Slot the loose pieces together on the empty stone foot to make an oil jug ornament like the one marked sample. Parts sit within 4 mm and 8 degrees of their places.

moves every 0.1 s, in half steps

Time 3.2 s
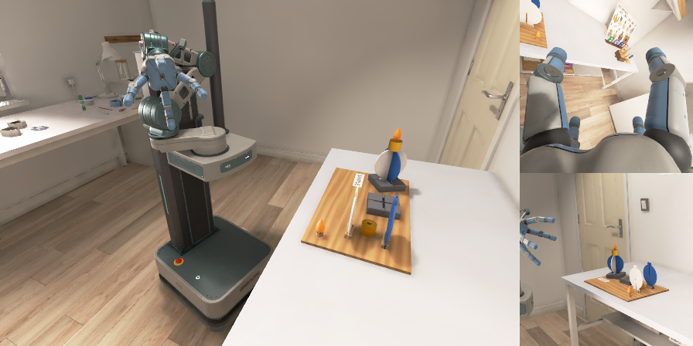C528 R441540428532542415407500464160t500407658i593500658m500593658r407500658e441533541

hold
R500494500
R500482500e500482500
R500466500e500464500
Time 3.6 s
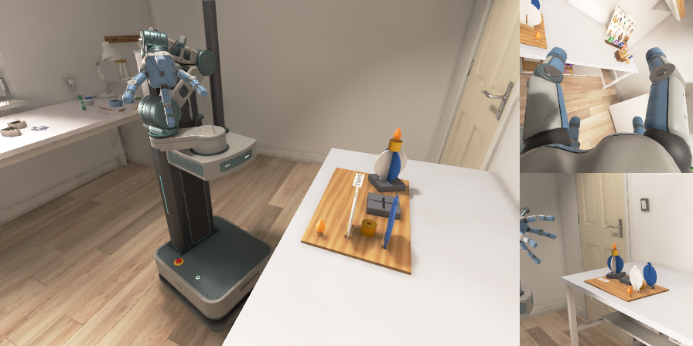C528 R441537428532542415407500464160t500407658i593500658m500593658r407500658e441531541

R500452500e500454500
R500448500e496452499
R500452500e498454499
R500456500e500456500
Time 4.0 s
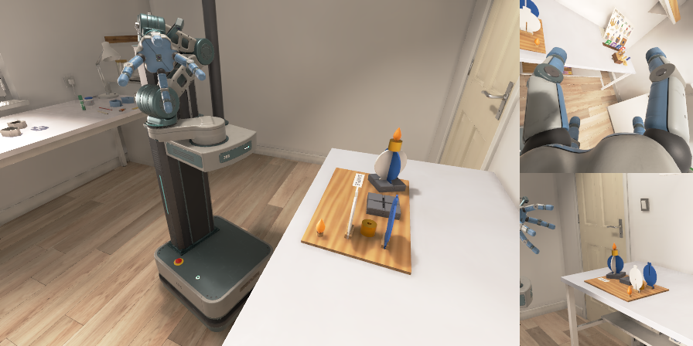C528 R440527428532542415406500465160t500407658i593500658m500593658r407500658e440521541

R500458500e500458500
R500468500e502464501
R500484500e504478501
Re504492501
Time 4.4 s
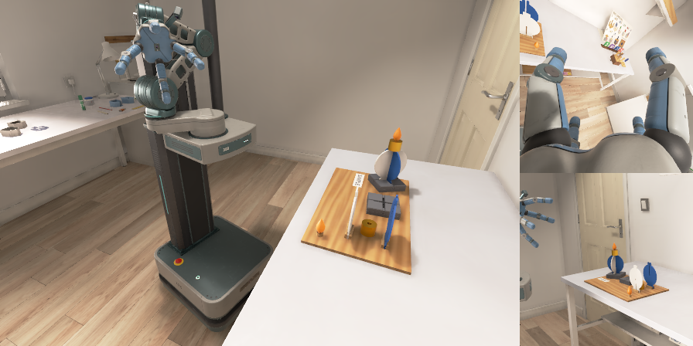C528 R441522428532542415407500464160t500407658i593500658m500593658r407500658e441514541

hold
hold
hold
B503500495
B510500485
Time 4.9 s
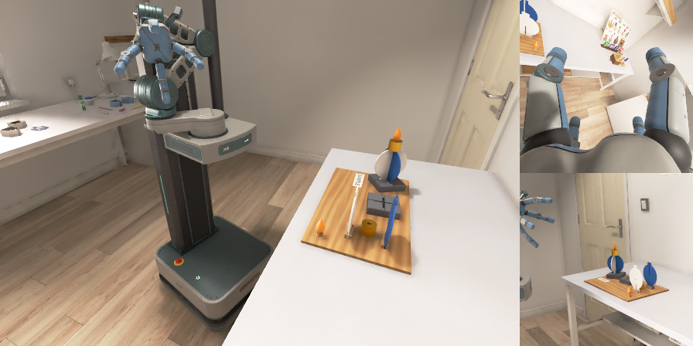C528 R440522428531542415406500465160t500407658i593500658m500593658r407500658e441514541

B517500472
B524499460
B530499450
R501500498 B535498442
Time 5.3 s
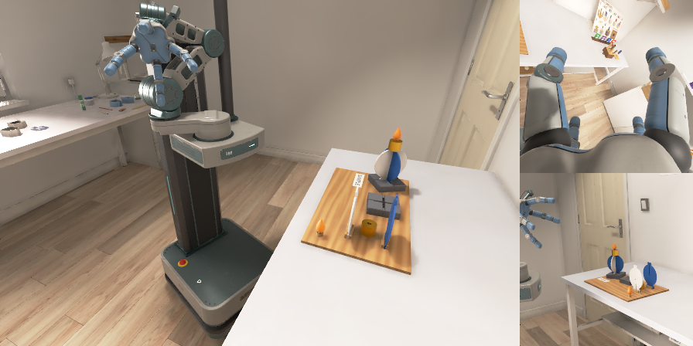C528 R437522420520542412402500478160t500407658i593500658m500593658r407500658e452514533

B540498435
B544497430
B546497427
R498500499 B547497425
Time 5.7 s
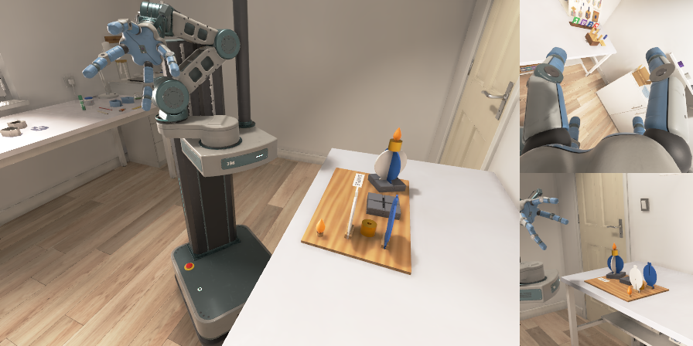C528 R429522408500542409400500500160t500407658i593500658m500593658r407500658e468514516

B547497425
B546497426
B544497430
B541497436
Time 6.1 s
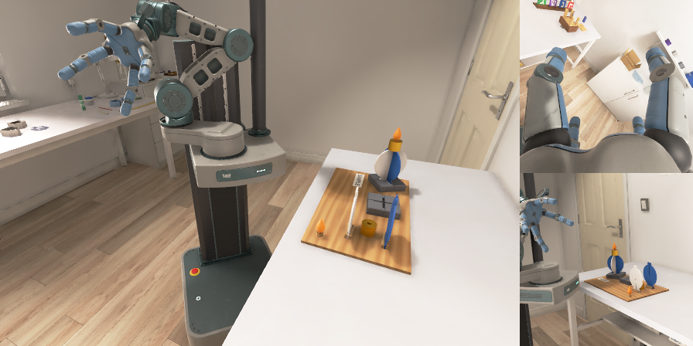C528 R419522398480542412403500522160t500407658i593500658m500593658r407500658e481513494

B536498444
R500500500 B530498454
B524499463
B518499473
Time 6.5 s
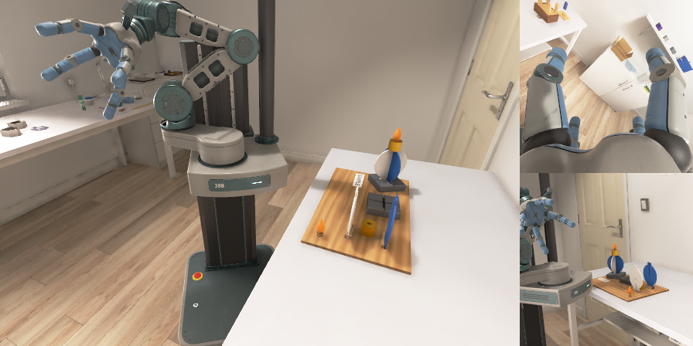C528 R411522393468542415407500536160t500407658i593500658m500593658r407500658e487514478

B511499484
R500498500
hold
hold
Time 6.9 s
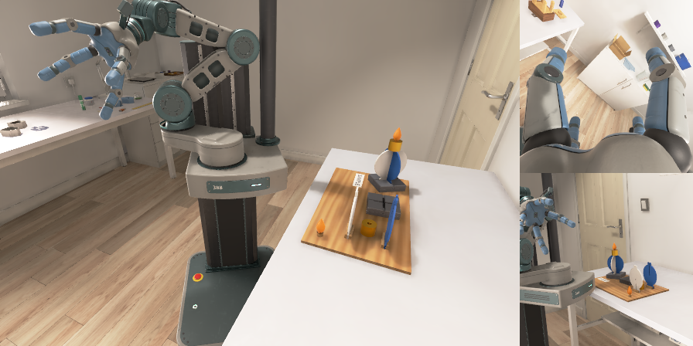C528 R410521392466542416407500537160t500407658i593500658m500593658r407500658e487514474

hold
hold
hold
R503500491502494501500t500508500i492500500m500492500r508500500 B500500500
R508500479506486502500t500512500i488500500m500488500r512500500
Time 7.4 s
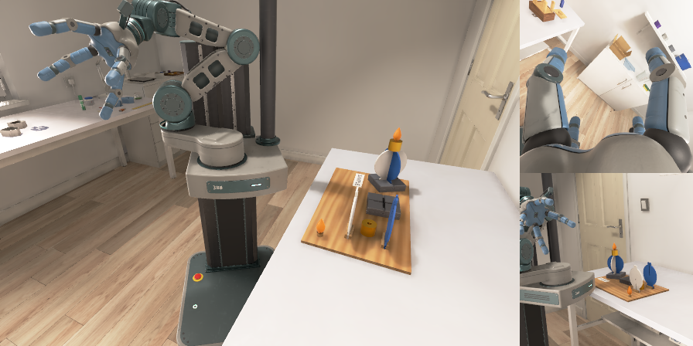C528 R411521391467543416407500536160t500409658i591500658m500592658r409500658e487513475

R510502467509478503500t500511500i489500500m500489500r511500500
R514502461511474504500t500511499i490500499m500490499r510500499
R520502452511470504500t500511500i489500500m500489500r511500500
R524504447512466507500t500511500i489500500m500489500r511500500
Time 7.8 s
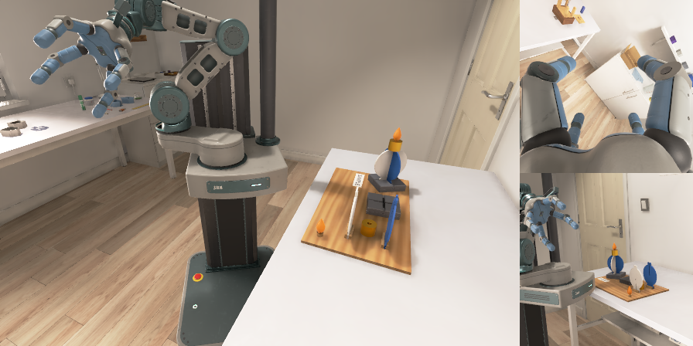C528 R414522383482548414402495518133t500425657i577500658m500577658r423500658e477506475

R526506448512464507500t500512500i489500500m500489500r511500500
R527506448511464506500t500511500i489500500m500489500r511500500
R530508447510464508500t500511500i489500500m500489500r511500500
R533510446510462508500t500512500i489500500m500489500r511500500
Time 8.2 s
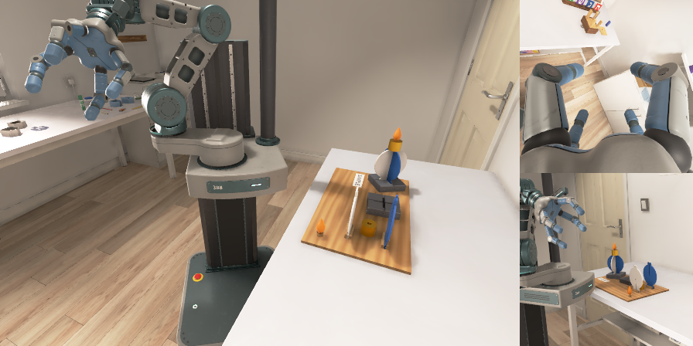C528 R421524372502556417401489491106t500439658i564500658m500564658r436500658e464498471

R536510447510462508500t500512500i489500500m500489500r511500500
R538510450507464509500t500512500i488500500m500488500r512500500
R541510453505464508500t500512500i488500500m500488500r512500500
R543512452505462508500t500512500i488500500m500488500r512500500
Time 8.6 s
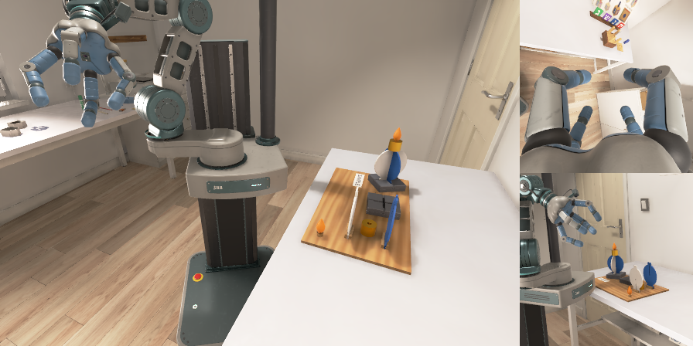C528 R429526361520561424408485463077t500455658i550500658m500550658r450500658e452492464

R545514453505462508500t500513500i487500500m500487500r513500500
R547514453505464510500t500513500i487500500m500487500r513500500
R550514457505464510500t500511500i487500500m500487500r513500500
R551516459504462508500t500506500i488500500m500488500r512500500
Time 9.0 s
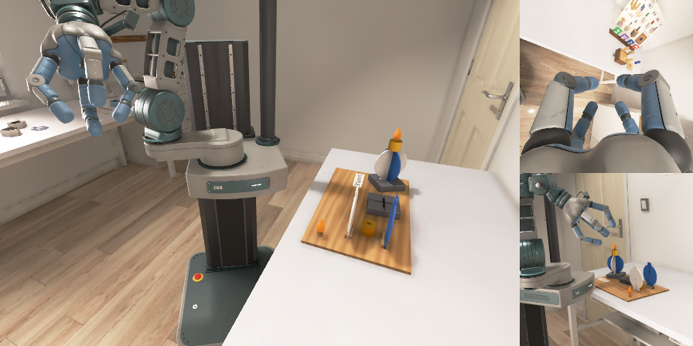C528 R439529352535567434423480439046t500470658i535500658m500535658r465500658e442488454

R553518460504462508500t500504498i494500498m500494498r506500498
R555518461501462509500t500512495i482500493m500482493r518500493
R558518464501462509500t500504499i494500498m500494498r506500498
R562518465501462509500t500508497i486500495m500486495r514500495
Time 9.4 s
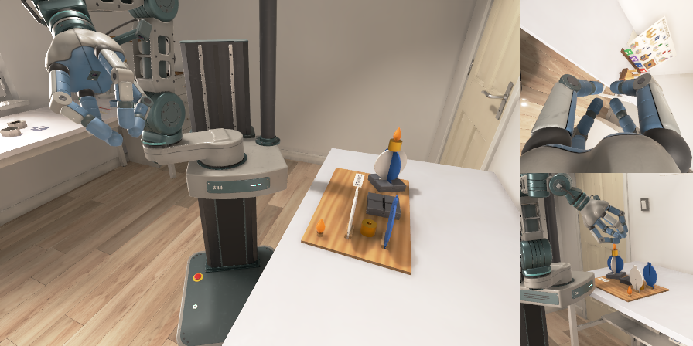C528 R451533344548570448445478420021t500480655i520500654m500520654r480500654e436485440

R563520468501464509500t500493503i506500504m500506504r494500504
R564520470499464508500i507500503m500507503r493500503
R565520473500462506500
R568520476500462506500
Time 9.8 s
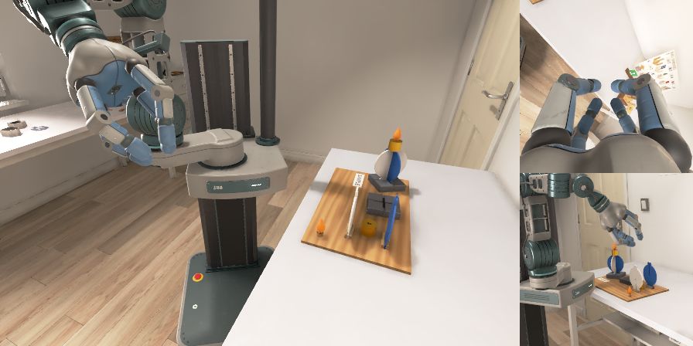C528 R465538338556574462470475408032t500474657i525500657m500525657r475500657e433484426

R570522479497462508500
R573522482497462508500
R572524484498462506500
R573524486496462505500
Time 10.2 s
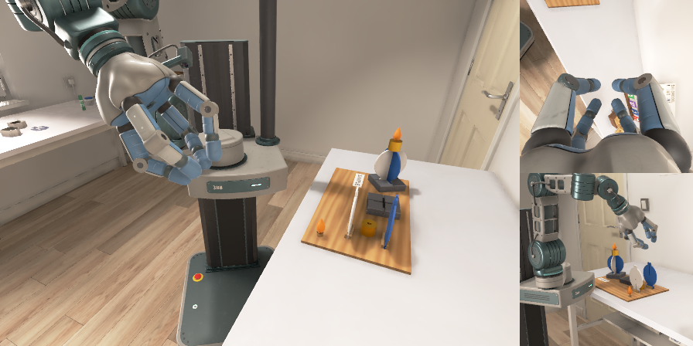C528 R480543334561577478499474404034t500473658i526500657m500526657r474500657e435485411

R574524491496462505500
R577524494496462505500
R576526496496462505500
R577526500496462505500
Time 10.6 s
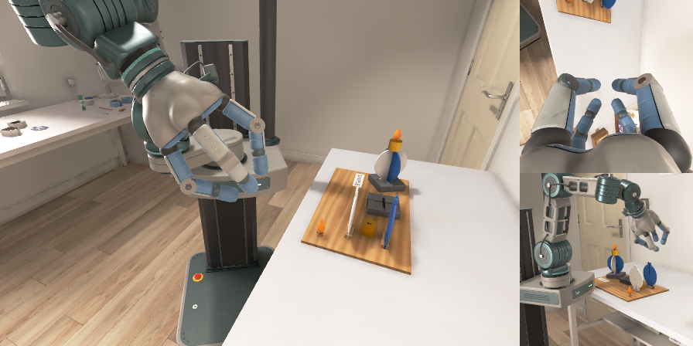C528 R497548333562579494527471408034t500473658i526500657m500526657r474500657e440487398

R577524505494464504500
R578524507495464502500
R578526509495462502500
R577526511495462502500
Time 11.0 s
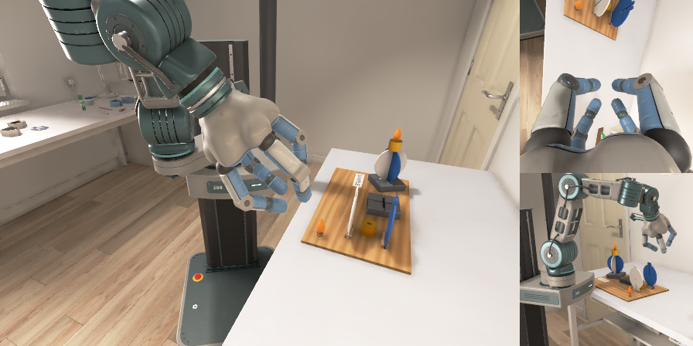C528 R513553335559580508552470420034t500473658i526500657m500526657r474500657e449490386

R577526516495462502500
R577526522495462502500
R576528524496462500500e552524457
R576528526496462500500e553526460
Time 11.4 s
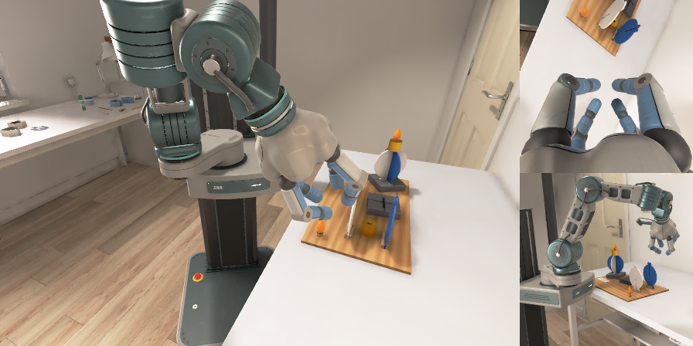C528 R527558338554582520571468437034t500473658i526500657m500526657r474500657e460494377

R574526529494462500500
R575526534494462500500
R574528538496462500500
R571528539496462499500
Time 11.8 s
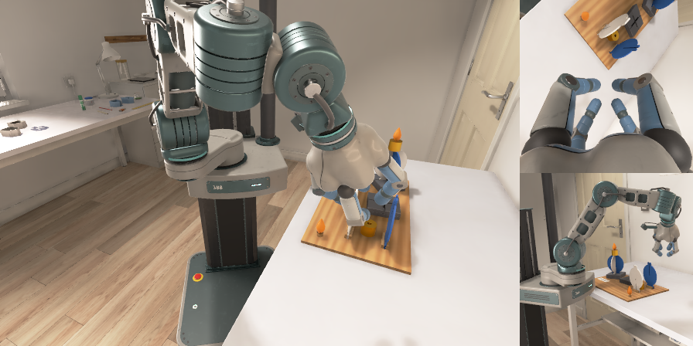C528 R545565346546583533587467464034t500473658i526500657m500526657r474500657e473498370

R570528543494462498500
R568526546494462498500
R568526548494462498500
R565528549494462498500
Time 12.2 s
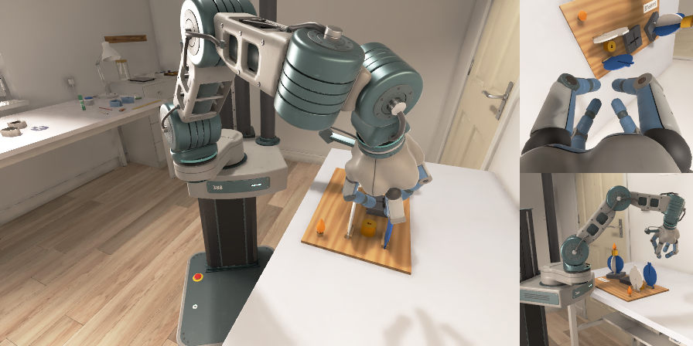C528 R559571356536584541593464491034t500473658i526500657m500526657r474500657e487503366

R560526552496464499500
R555524552497466497500
R547520545497470497500
R536516537497476497500
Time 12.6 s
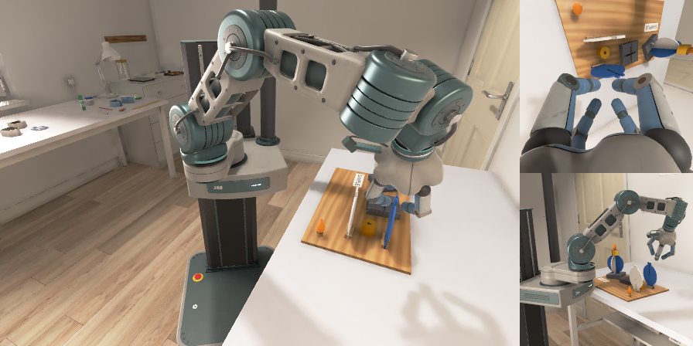C528 R571576367526584547592463515034t500473658i526500657m500526657r474500657e501508366

R525510526498484499500
R517506519498490499500
R507504509
R501502503501498498500
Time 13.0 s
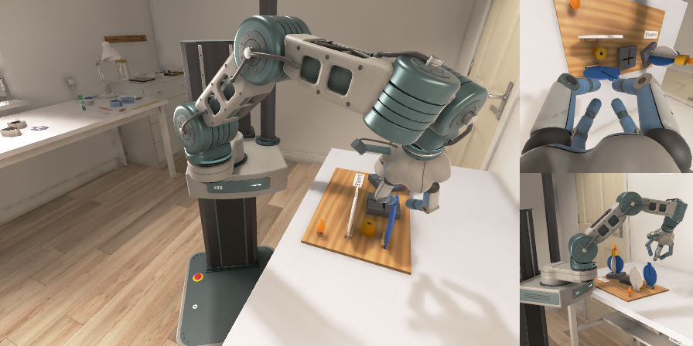C528 R575578371522585548590463524034t500473658i526500657m500526657r474500657e506509367

hold
R501500498500500500500
hold
R500508504
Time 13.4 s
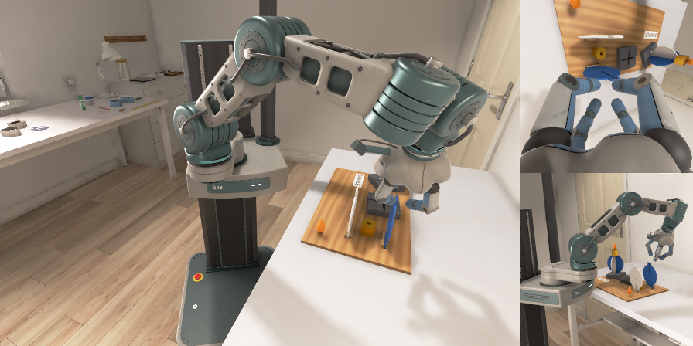C528 R575578371523585548589462524034t500473658i526500657m500526657r474500657e506509367

R503526510
R505544517
R506560519
R509564522
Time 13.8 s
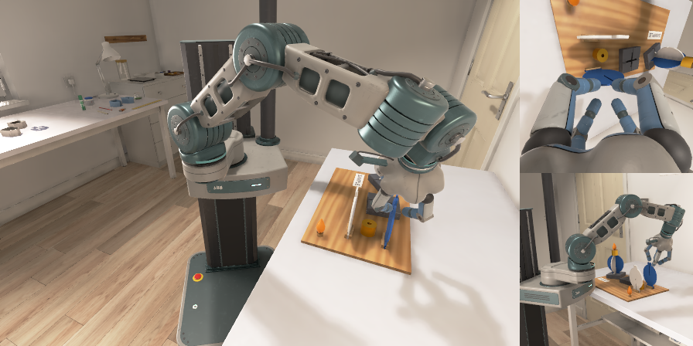C528 R576587374522584549589462524034t500473658i526500657m500526657r474500657e506512368

R510558525
R510544525
R508530518
R505516508
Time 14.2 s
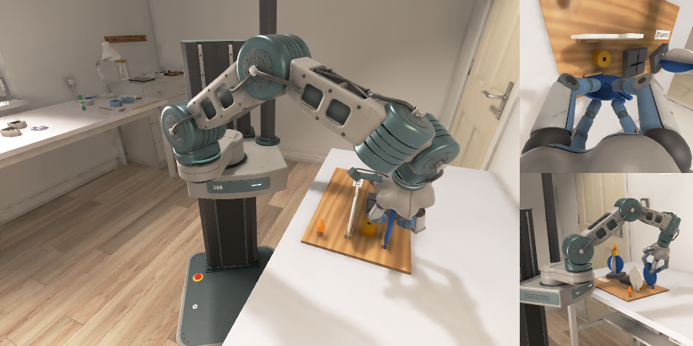C528 R578597379522585548589462524034t500473658i526500657m500526657r474500657e507516370

R503506503
hold
hold
Rt500505500i496500500m500496500r504500500
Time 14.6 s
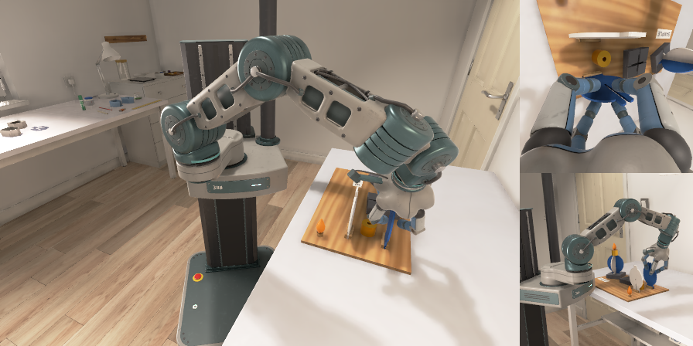C528 R578598379523585548589462524034t500473658i526500657m500526657r474500657e507516370

hold
Rt500505500
Rt500505499i496500500m500496500r504500500
Rt500505500i496500501m500496501r504500501
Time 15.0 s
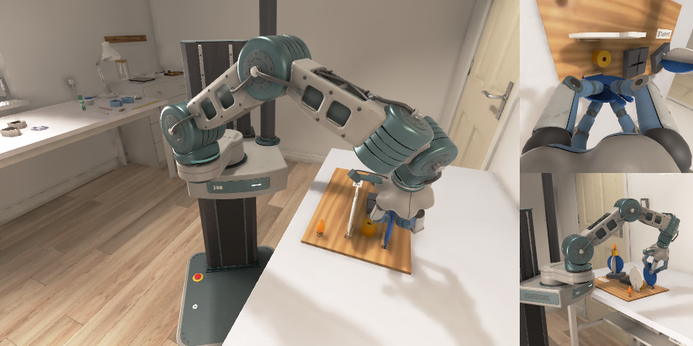C528 R578598379523585548589462524022t500480657i522500657m500522657r478500657e507516370

Rt500505500i496500500m500496500r504500500
Rt500504500i495500500m500495500r505500500
Rt500505500i495500500m500495500r505500500
Rt500505500i495500500m500495500r505500500
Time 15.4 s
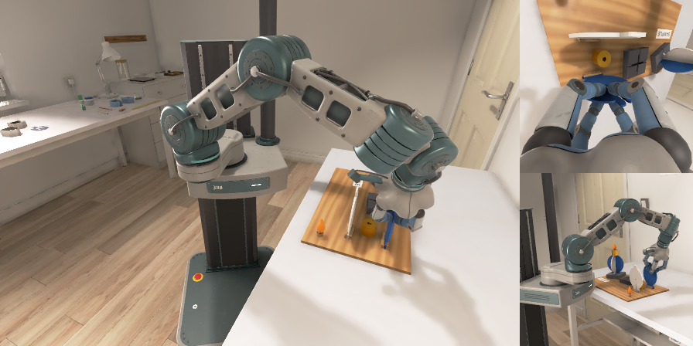C528 R578598379523585548589462524011t500486658i516500658m500516658r484500658e507516370

Rt500505500i495500500m500495500r505500500
Rt500499500i495500500m500499500r500500499
Rt500501499i499500499m500498499r502500499
Rt500509496i490500495m500488494r512500494
Rt500516492i481500488m500479488r522500488
Rt500519489i474500483m500473483r528500483
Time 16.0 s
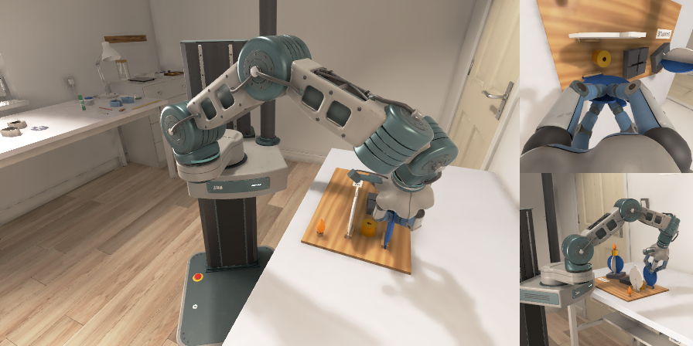C528 R578598379523585548589462524006t500489657i512500657m500514657r486500657e507516370

hold
Ri476500484r525500484
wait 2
R500486500
R499472502
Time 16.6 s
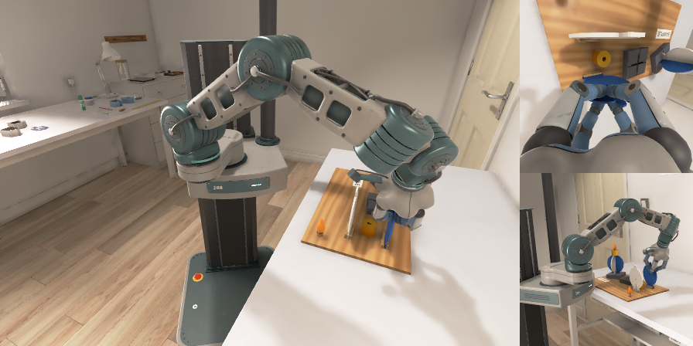C528 R578597379523585548589462524005t500489657i512500656m500513657r487500657e507515370

R503458510
R506450524
R516456550500496500500
R526468575500494500500
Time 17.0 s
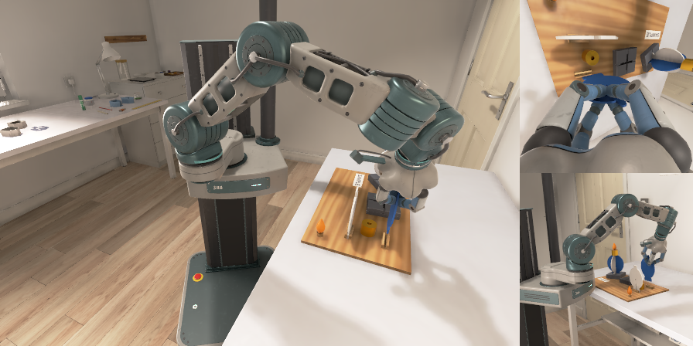C528 R579588382523585548589462524005t500489657i512500656m500513657r487500657e507510374

R533482591500494500500
R531490595500496500500
R530496592500494500500
R528504585
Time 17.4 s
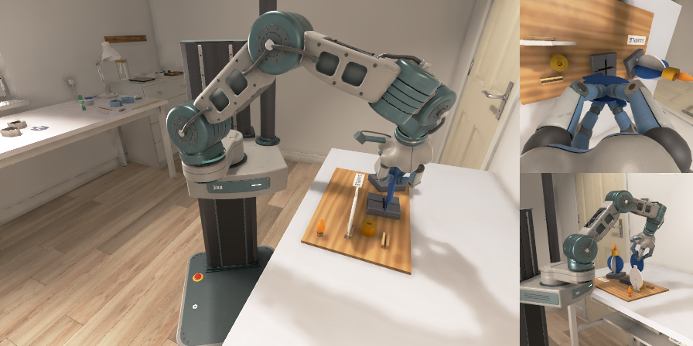C528 R586585404520585549588463529005t500489657i511500656m500513657r487500657e512507383

R525510571500496500500
R516514555
R509518533
R505520515
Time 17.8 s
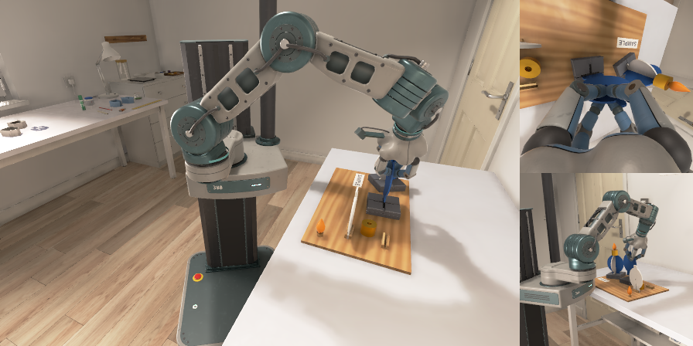C528 R590588416519585549588463530005t500489657i511500656m500513657r487500657e516508388

R503514503
R500504500501498498500
hold
R500498500500500500500
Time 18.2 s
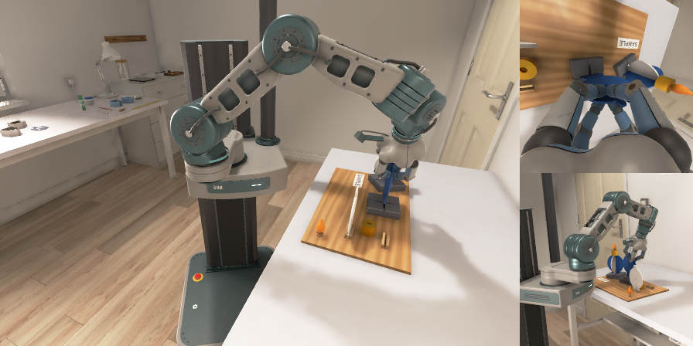C528 R591590416519585550587462531005t500489657i511500656m500513657r487500657e516508388

R500500500
hold
hold
R499502497500504500500
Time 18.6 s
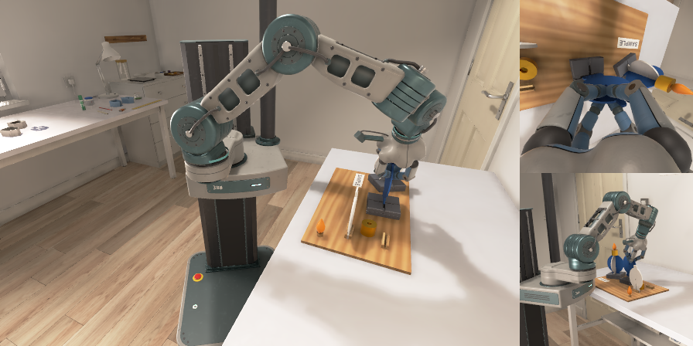C528 R591590416519585549588462530005t500489657i511500656m500513657r487500657e516508388

R499506497
R500508500
R500508500
R500508500
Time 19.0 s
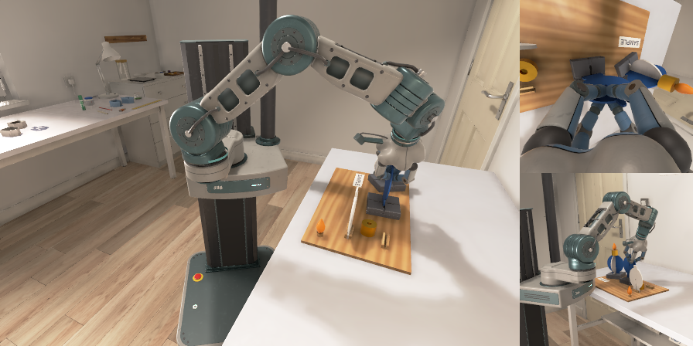C528 R591591416520585549588463529005t500489657i511500656m500513657r487500657e516509388

R500510500
R500510500
R501510498i476499485m499475484r525499484
R498508499i476499485m499475484r525499484
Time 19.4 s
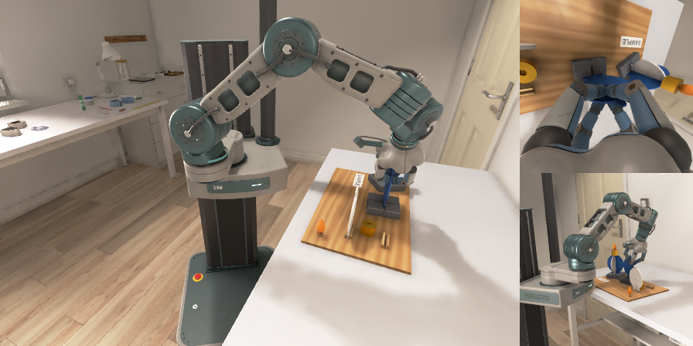C528 R591594416520585549588462529005t500489657i511500657m500513657r487500657e516509388

R498508499i476499485m499475484r525499484
R500510500i476499485m499475484r525499484
R500508500i476499484r525499484
Ri476499484r525499484
R500500500i476499484r525499484
